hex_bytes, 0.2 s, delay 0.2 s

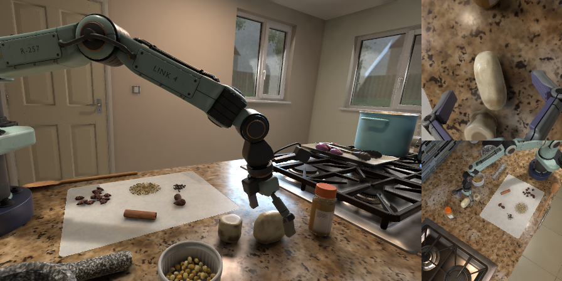R 131 237 389, 30 94 15, 43 0 -90, 92. Camera 282, 1 21 98, 100 -5 0

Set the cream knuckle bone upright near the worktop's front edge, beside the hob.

8037FB81080D7EE8066F5
